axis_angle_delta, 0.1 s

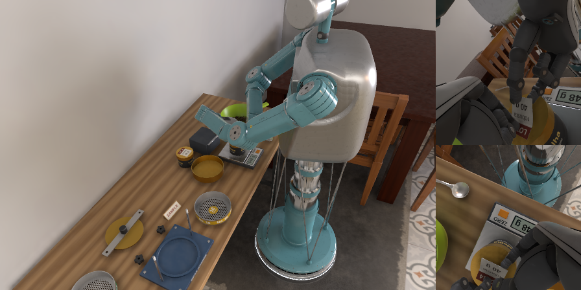R 323 -27 129, 71 -54 -46, -47 13 -87, 10, tips 14 28 124, 16 59 125, 7 45 63. L 364 -55 114, -11 -10 -99, 70 70 -15, 0, tips 21 -44 80, 17 -47 124, 6 -44 75. Base. Camera 109 1092 1076, 21 -73 -65, -97 -23 -6

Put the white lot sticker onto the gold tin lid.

right position: -0.8 0.6 0.1; rotation: 0.79 0.39 0.46 0.2; gripper: 0.8; thumb: 0.0 0.0 0.0; index: 0.0 -0.3 -0.2; middle: 0.0 0.0 0.0
left position: 0.0 0.1 -0.4; rotation: 0.48 -0.68 0.56 0.2; thumb: 0.0 -0.1 0.0; index: -0.1 -0.7 0.1; middle: 0.0 0.1 0.0
base: 0.0 0.0 0.0
